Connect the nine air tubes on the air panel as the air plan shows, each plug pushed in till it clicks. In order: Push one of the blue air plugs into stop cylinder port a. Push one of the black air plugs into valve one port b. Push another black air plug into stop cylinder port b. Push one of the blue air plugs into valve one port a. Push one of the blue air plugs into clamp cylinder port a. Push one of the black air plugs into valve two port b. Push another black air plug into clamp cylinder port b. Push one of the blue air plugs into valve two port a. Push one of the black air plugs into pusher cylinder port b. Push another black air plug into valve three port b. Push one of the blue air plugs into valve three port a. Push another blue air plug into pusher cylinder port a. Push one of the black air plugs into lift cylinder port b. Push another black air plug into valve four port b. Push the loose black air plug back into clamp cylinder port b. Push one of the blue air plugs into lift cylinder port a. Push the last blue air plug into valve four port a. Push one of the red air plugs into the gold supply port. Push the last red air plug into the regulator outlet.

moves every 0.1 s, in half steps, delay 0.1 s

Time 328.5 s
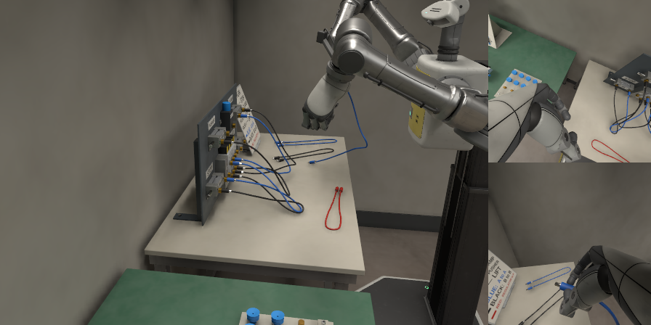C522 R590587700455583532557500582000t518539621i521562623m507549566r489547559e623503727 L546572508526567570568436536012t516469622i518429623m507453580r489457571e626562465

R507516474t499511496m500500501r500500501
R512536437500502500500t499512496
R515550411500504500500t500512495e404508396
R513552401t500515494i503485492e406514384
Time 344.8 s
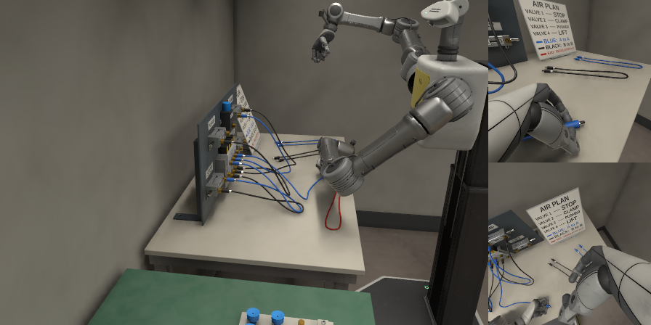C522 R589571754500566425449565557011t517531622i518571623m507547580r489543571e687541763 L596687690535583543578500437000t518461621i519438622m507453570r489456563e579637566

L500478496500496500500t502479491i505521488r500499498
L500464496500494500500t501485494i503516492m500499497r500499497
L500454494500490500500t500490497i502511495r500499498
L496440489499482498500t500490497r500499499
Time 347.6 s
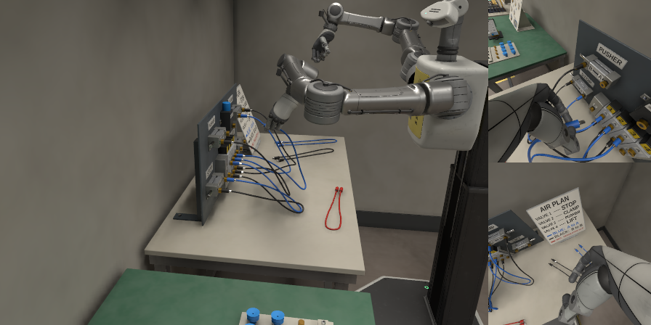C522 R589571754500566425449565557011t517531622i518571623m507547580r489543571e687541763 L514614625464580548531462587000t518460621i519438623m507451568r489454560e554570540

L423510474506470498500t502475488
L435512482504478500500t502474488
L447512490504486500500t502474488
L457512495503492501500t502474488
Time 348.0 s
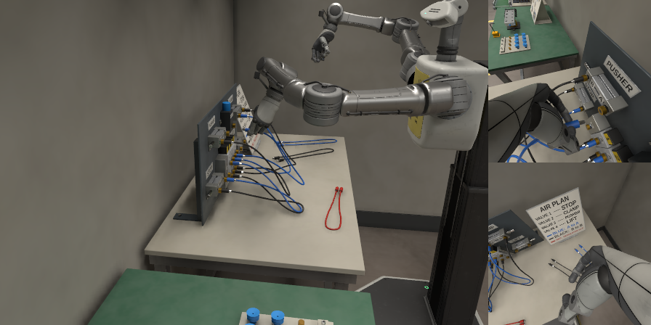C522 R589571754500566425449565557011t517531622i518571623m507547580r489543571e687541763 L501617622459579545519459589000t518460621i519438623m507451568r489454560e554571542

L469508497501494502500t502474488
L480506499t502474488
L489502498t502476489i505523486
L495500498502500499500t501482492i504519489m500500499r500499499
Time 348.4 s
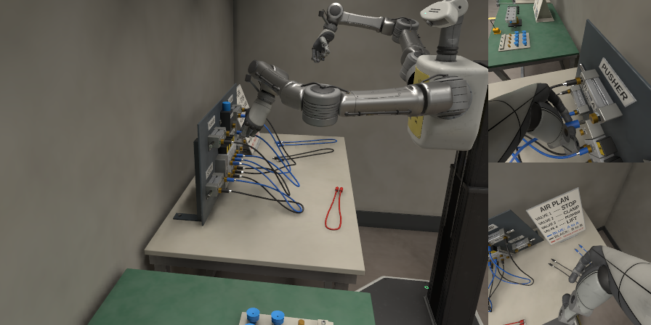C522 R589571754500566425449565557011t517531622i518571623m507547580r489543571e687541763 L496619622457579544516459589000t518461621i519438623m507451568r489454560e554572545

Lt501487495i503514493m500499498
Lt500490496i502511494m500500499
Lt500489496
Lt500489496r500500501
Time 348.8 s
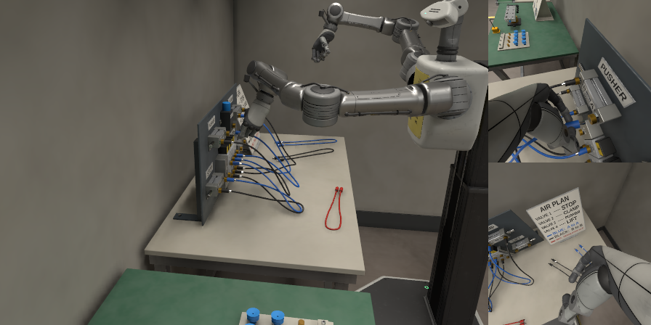C522 R589571754500566425449565557011t517531622i518571623m507547580r489543571e687541763 L495619622458579545516458589001t518462621i519438623m507451566r489453559e554572545

Lt500488496i502511495m500500501
Lt500488496
Lt500488496
Lt500488495
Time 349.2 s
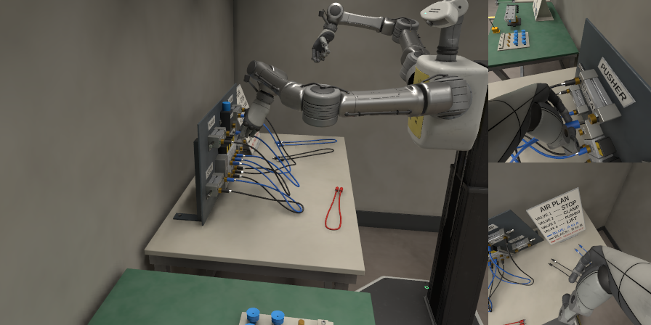C522 R589571754500566425449565557011t517531622i518571623m507547580r489543571e687541763 L495619622458579545516458589001t518462622i519438623m507451567r489453560e554572545

Lt500488495
Lt500489495i502512494
Lt500489496
Lt500489496
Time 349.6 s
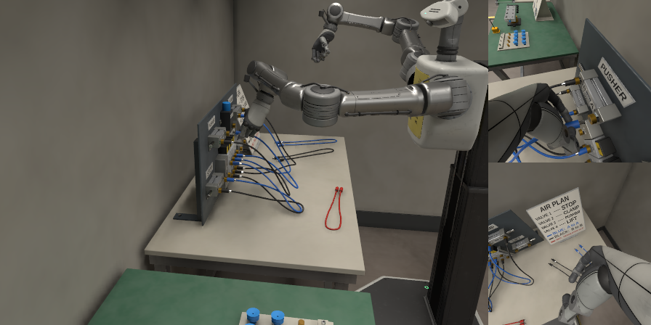C522 R589571754500566425449565557011t517531622i518571623m507547580r489543571e687541763 L495619622458579545516458589001t518461621i519438623m507451567r489453560e554572545

L501500497t500489496
L497502497t500489496
L493502498t500489496
L490502497t500489496
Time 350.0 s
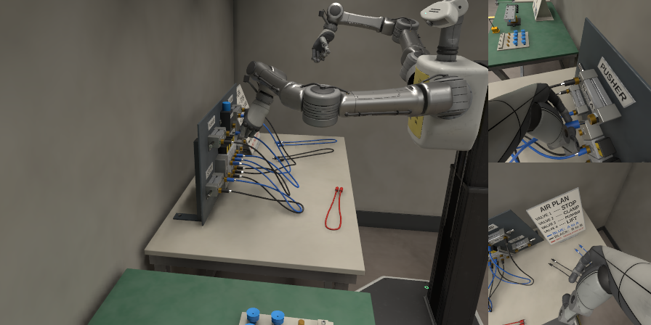C522 R589571754500566425449565557011t517531622i518571623m507547580r489543571e687541763 L494619622458579545516458589001t518461621i519438623m507451567r489453560e553573545

L489502498t500489496
L491502499t500489496
L494498500t500489496
L496496500t500489496
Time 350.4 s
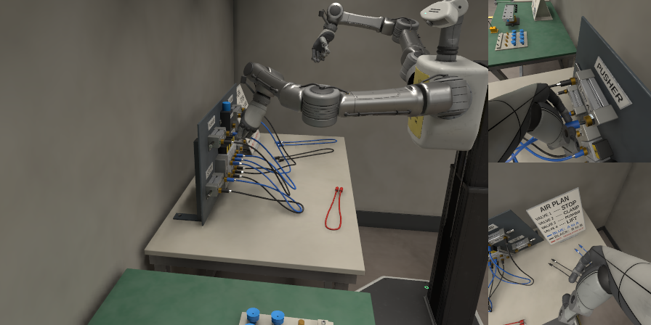C522 R589571754500566425449565557011t517531622i518571623m507547580r489543571e687541763 L492620623458579545516458589001t518461621i519438623m507451567r489453560e553573546

L496496500t500489496
Lt500488496r500501500
Lt501485495i503515492
Lt501482493i504518490
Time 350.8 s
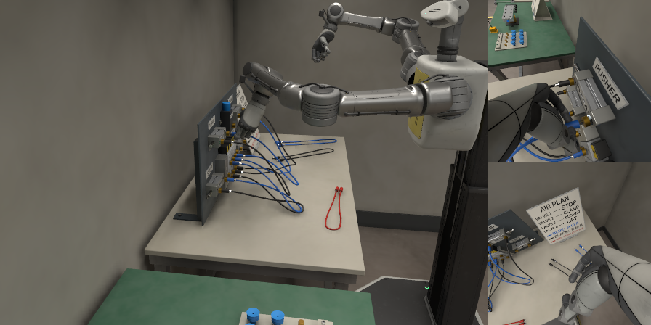C522 R590571754500566425449565557011t517531622i518571623m507547580r489543571e687541763 L491620623458579545516458589001t518461621i519438623m507451567r489453560e553573546

Lt501480491i504520487
Lt502477489i505523485
Lt502475488i506525483
Lt502475488
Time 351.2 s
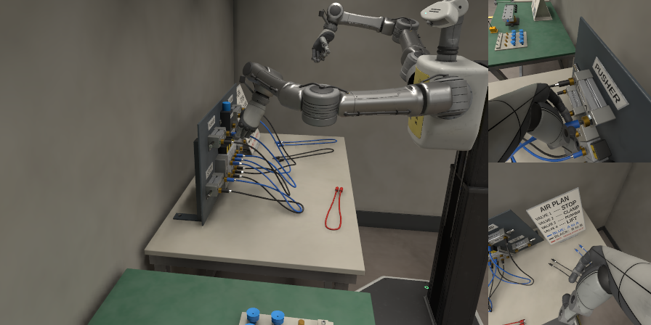C522 R589571754500566425449565557011t517531622i518571623m507547580r489543571e687541763 L491620623458579545516458589000t518461621i519438623m507451567r489454560e553573546

Lt502474488
Lt502475488
Lt502475488
Lt502475488
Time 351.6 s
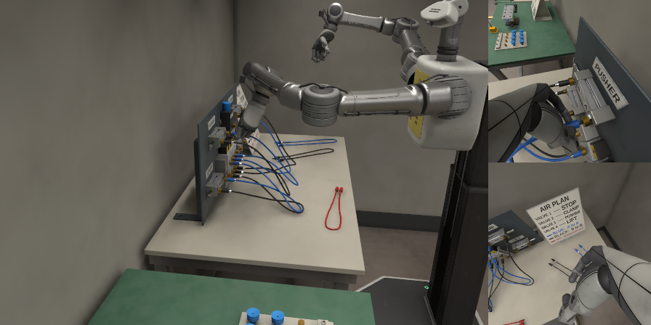C522 R590571754500566425449565557011t517531622i518571623m507547580r489543571e687541763 L491620623458579545516458589000t518460621i519438623m507451567r489454560e553573547

L499496498t502475488
L496496500t502475488
L491496499t502475488
L487496501t502475488
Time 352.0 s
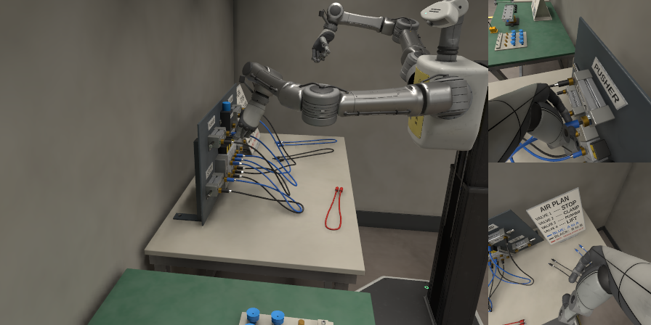C522 R590571754500566425449565557011t517531622i518571623m507547580r489543571e687541763 L491619623458579545516458589000t518460621i519438623m507451567r489454560e553573547

L485496501t502475488
L483496500t502475488
L483496500t502475488
L483498500t502475488
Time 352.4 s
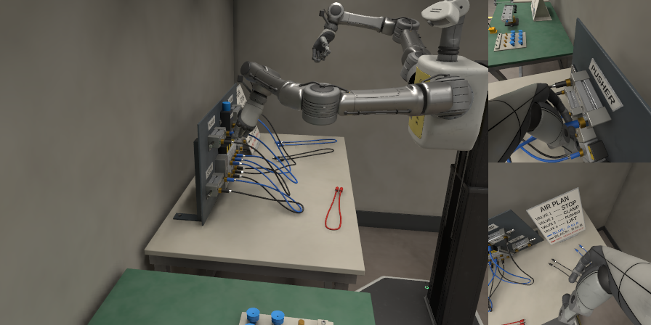C522 R590571754500566425449564557011t517531622i518571623m507547580r489543571e687541763 L489619623458579545516458589000t518460621i519438623m507451567r489454560e553572549

Lt502475488
Lt503475488
Lt503475488
Lt503475488
R497500497 Lt502480492i504520489
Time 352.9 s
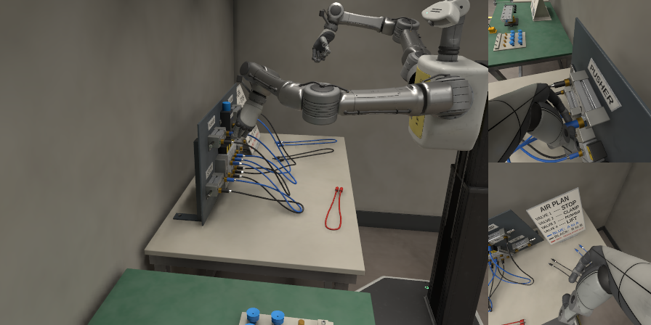C522 R590571754500566425449564557011t517531622i518571623m507547580r489543571e687541763 L489619623458579545516458589000t518460621i519438622m507451567r489454560e553572549

R491506493503502501500 L495496498t500493498i501507497
R482514486503502503500 L502498499t500501500i500501500
R470528477507502506500 Li500500499
R461544470508504510500 L501498497500500500500t500501499i500500499
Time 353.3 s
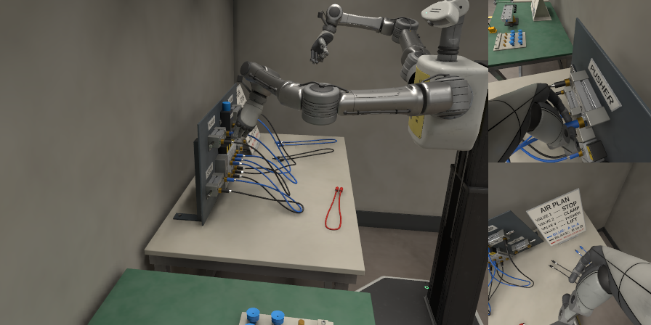C522 R584576752497569427448561560011t517531622i518571623m507547580r489543571e686541763 L489619624458579545516458589003t518463621i519436623m507451567r489454560e553572548

R457562465511506513500 L505494496
R453578462515508516500 L510488492t500502500i500498500
R456586463515508516500 L516480485t499506500i499494500m500501504r500501503
R458592465515508516500 L523474476500502500500t499506501i499493500m500502507r500501506
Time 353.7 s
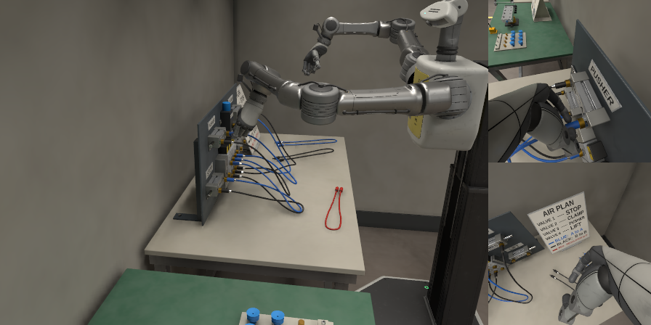C522 R575591746489574433446552566012t517531622i518571623m507547580r489543571e683541764 L490617622457579545516458589006t517464621i519434623m507451568r489454560e553571546

R462594468515510516500 L529464465502504499500i499496501m500501509r500501506
R464596469517510515500 L535456457502508499500m500501508r500501506e510488447
R467598470517508515500 L540448444504512499500t500501501r500501505e515488432
R467600470517508515500e439504504 L545444433504516499500m499500503r500501504
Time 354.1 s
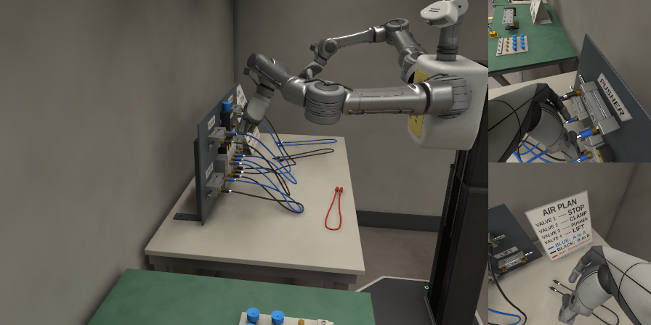C522 R565615740476579444445537575012t517531622i518571623m507547580r489543571e676542765 L498607612460578549522456587011t517469622i518429624m507453578r489456569e555568535

R468602472517508515500 L547442426506518498500m499500502r500501503
R468600474518510514500 L547438422506520498500
R474604476518510512500 L545440416505522496500m500500501
R474602478518508514500 L544442414505522496500
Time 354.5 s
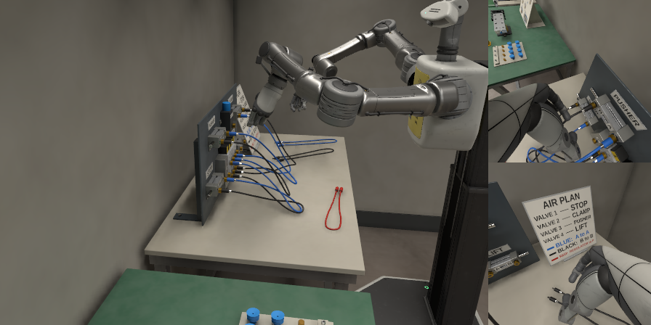C522 R559636735466582455447523582012t517531622i518571623m507547580r489543571e661544765 L508595597469576557534453581011t516469622i518429624m507453580r489457571e563563515

R475604480518508514500 L543444413507522495500
R477604479518508512500 L543444413507522495500
R479602480518508512500 L542446409505522496500
R483598483516510513500e421578490 L542448409505522496500
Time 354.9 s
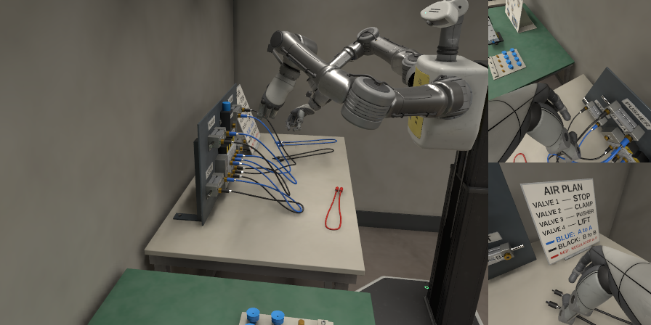C522 R554656732458584465449510585012t517531622i518571623m507547580r489543571e644556765 L516585581478574563543449575012t516469622i518429624m507453580r489457571e577559496

R489586487513508510500 L542450409505522496500
R492572490512506508500 L541450407505522496500
R496550495 L541454405505522496500
R499530498506504504500e490542495 L539454406506520493500
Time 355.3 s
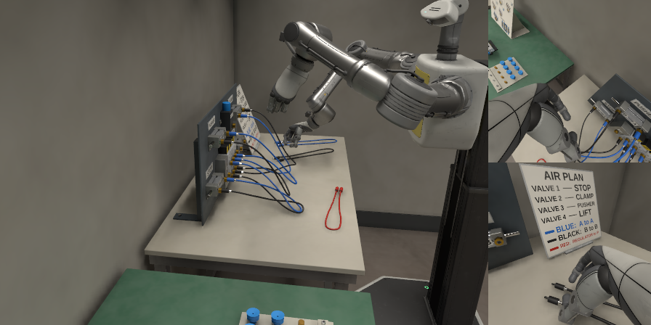C522 R551671730452583472451502587012t517531622i518571623m507547580r489543571e634569763 L525575562490573568553446566012t516469622i518429624m507453580r489457571e594554481

R501514502e499528503 L539458406506520493500
L538460404505522496500
L538462404505522496500
L540468403504522494500
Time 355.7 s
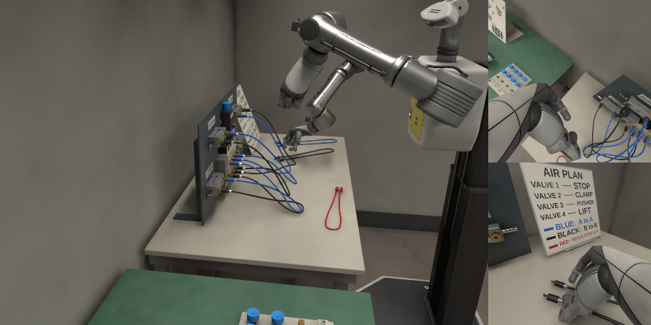C522 R551673731451583474452500588012t517531622i518571623m507547580r489543571e635572763 L533567542503570571560442555012t516469622i518429624m507453580r489457571e612549472

L539474401504520494500
L537482402502520495500
L536496405502520495500
L535512412503520497500
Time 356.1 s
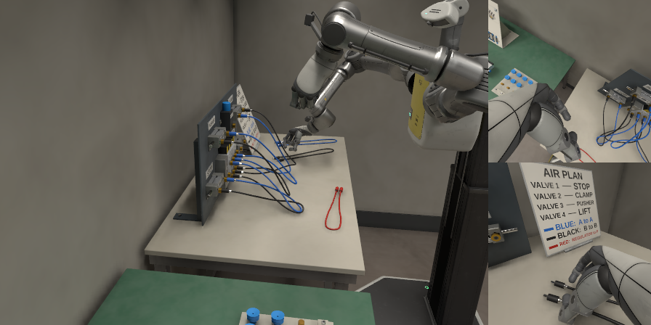C522 R551673731451583474453500588012t517531622i518571623m507547580r489543571e635572763 L541564522516568572565438544012t516469622i518429624m507453580r489457571e628541469

L530526426503516497500
L525530443501512497500
L515530462499508498500
L509524479499506498500
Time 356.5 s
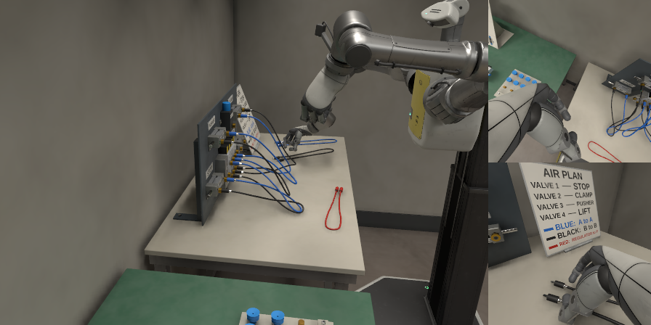C522 R551673731451583474453500588012t517531622i518571623m507547580r489543571e635572763 L546569509524567571568436537012t516469622i518429624m507453580r489457571e637535470

L507514491
hold
hold
hold
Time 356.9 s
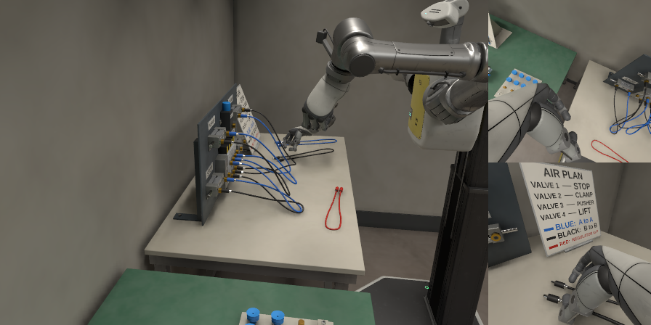C522 R551673731451583474453500588012t517531622i518571623m507547580r489543571e635572763 L546571508525566570568436536012t516469622i518429624m507453580r489457571e637534470

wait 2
L503500503
R501500502 L504500505
hold
R503500501
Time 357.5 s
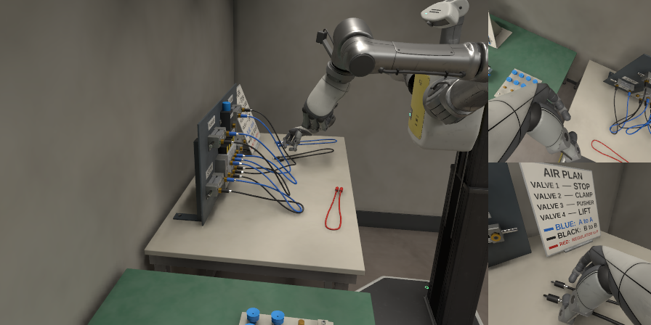C522 R551673731451583474453500588012t517531622i518571623m507547580r489543571e635572763 L546571508525566570568436536012t516469622i518429624m507453580r489457571e637534470

hold
hold
Re510512505
Re528528511
Re537540512
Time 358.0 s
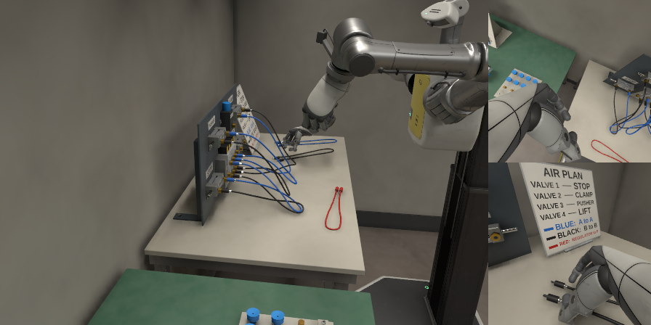C522 R551673731451583474453500588012t517531622i518571623m507547580r489543571e637575764 L546571508525566570568436536012t516469622i518429624m507453580r489457571e637534470

Re536542510
Re538544509
Re537544507
Re536546503
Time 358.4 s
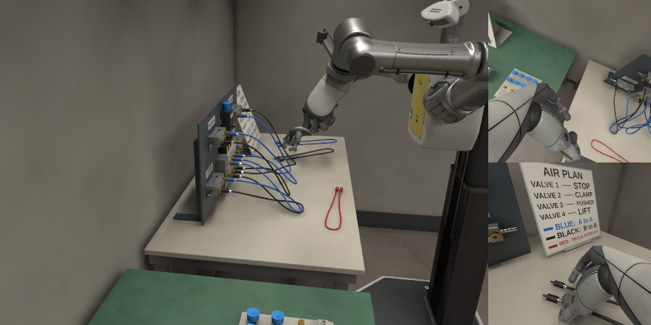C522 R551673731452584474453500588012t517531622i518571623m507547580r489543571e645584766 L546571508525566570568436536012t516469622i518429624m507453580r489457571e637534470

Re535548502
R499504498e527548498
R493514492e506542493
R484524487e487538488
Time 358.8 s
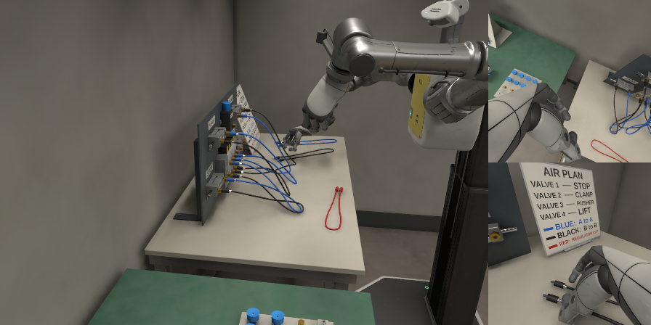C522 R551675730452584474452500588012t517531622i518571623m507547580r489543571e650593765 L547571508525566570568436536012t516469622i518429624m507453580r489457571e637534470

R476534482
R475538480
R482536486
R487528484498498501500e498550484
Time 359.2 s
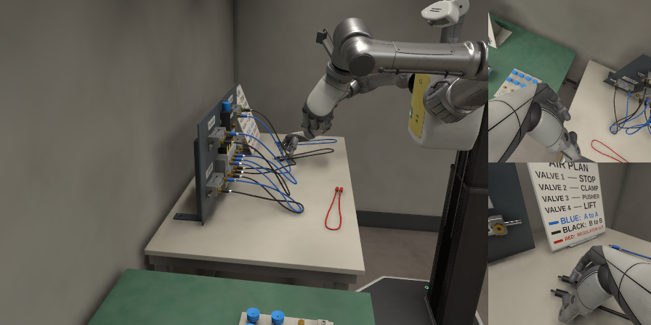C522 R546681727452583474452500588012t517531622i518571623m507547580r489543571e645601762 L546572508525566570568436536012t516469622i518429624m507453580r489457571e637534470

R492522479498496501500e543604473
R504516494500500500500e575628462
R517510504e564594467
R513504501500502500500e531544481
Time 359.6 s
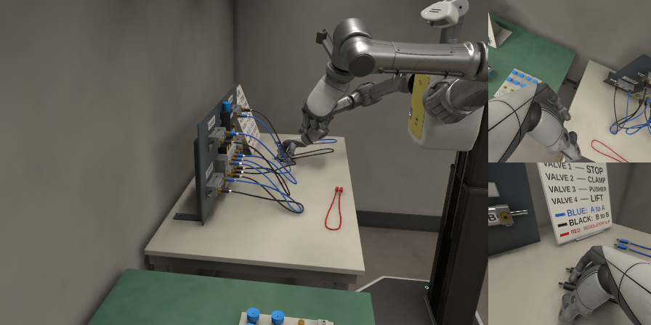C522 R545686724453584473452501587012t517531622i518571623m507547580r489543571e656620756 L546571508525566570568436536012t516469622i518429624m507453580r489457571e638534470

R504506499e501508497
R498506501e489490504
Ri500500501e491490504
Rt500499501i500501501
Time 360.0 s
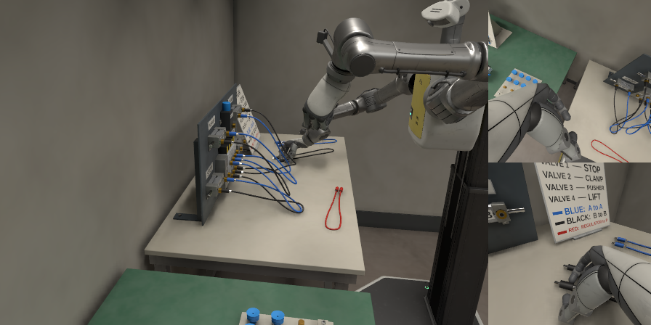C522 R546687724453584473452501588011t517531621i518570623m507547580r489543571e656620756 L546572508525566570568436536012t516469622i518429624m507453580r489457571e637534470

Rt500502500i500498500
Rt500505499i500495498m500500497r500500497
Rt501509498i501492497
Rt500508498i501492497m500500496r500500497
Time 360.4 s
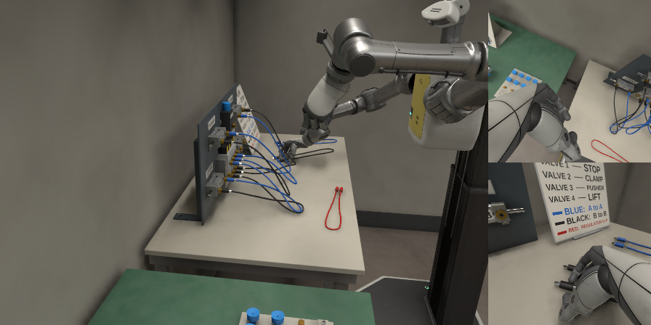C522 R546687724453584473452501588007t517534621i518567622m507547578r489543570e656620756 L546572508525566570568436536012t516469622i518429624m507453580r489457571e637534470

Rt500507499i501494499m500500497r500500497
Rt500505499i501495499m500500497r500500497
Rt500505499i501495499m500500497r500500497
Rt500506499i501494498m500500497r500501497
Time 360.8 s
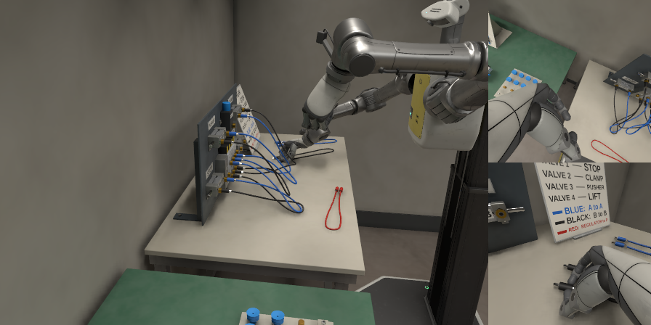C522 R546687724453584473452501588001t518538620i519564621m507547574r489543566e656620756 L546571508525566570568436536012t516469622i518429624m507453580r489457571e637534470

Rt500507499i501493498m500500497r500501497
Rt500511497i501490496m500500497r500501497
Rt501513496i502488495m500501497
Rt501513495i503487494r500501498
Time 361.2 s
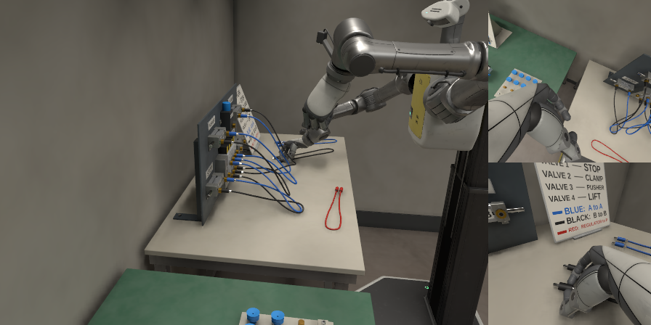C522 R546687724453584473452501588000t518539621i519563622m507547570r489544562e656620756 L546571508525566570568436536012t516469622i518429624m507453580r489457571e637534470

Rt501514495i503486493m500501498
Rt501514495m500501499r500502499
Rt501514495i501486493m500501499
Rt501514495
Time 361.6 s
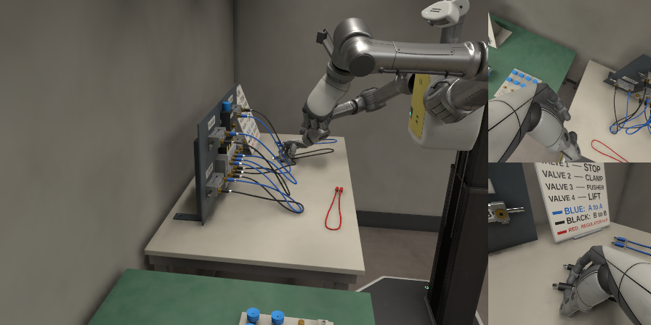C522 R546687724453584473452501588000t518539621i521563622m507548568r489546561e656620756 L546571508525566570568436536012t516469622i518429624m507453580r489457571e637534470

Rt501514495
Rt502520492i502481490
R502498499t503525489i504477486e491488505
R504494499t503526488i504476485
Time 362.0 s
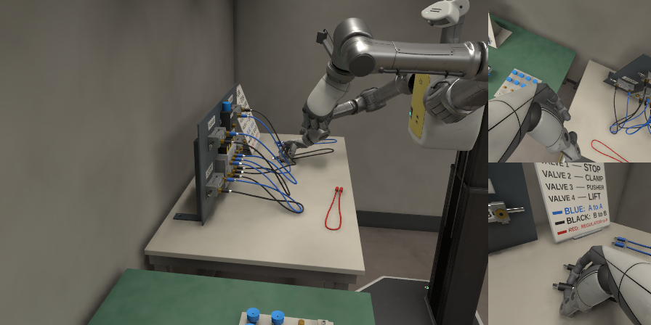C522 R546687724453584473452501588000t518540621i520562622m507549568r489546561e655619757 L546571508525566570568436536012t516469622i518429624m507453580r489457571e637534470

R506488498501498502500t503525488e509504501
R510482498501494504500t502520492i504481490m500500499r500501499e525514497
R516472498501490502500t502515495i503486494m500501498r500501498e526496507
R523462498500486500500t501511496i502490496m500501499
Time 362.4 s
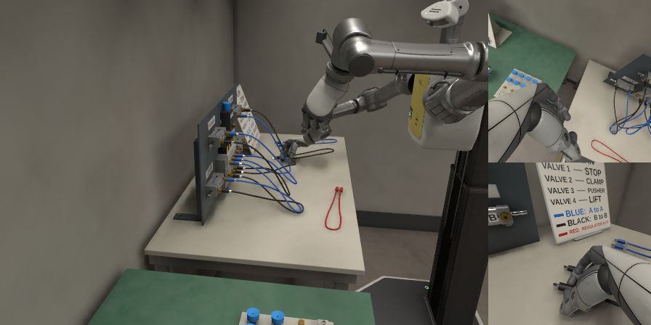C522 R548683724453584472449500586000t518539622i519562622m507549567r489547560e659619757 L546571508525566570568436536012t516469622i518429624m507453580r489457571e637534470

R526456496498480501500t501511496
R528456496498480501500t502513495i501488494m500500501r500499501e528458523
R532454494500484500500t502516493i502485491
R538454492t503519491i503482489m500499501
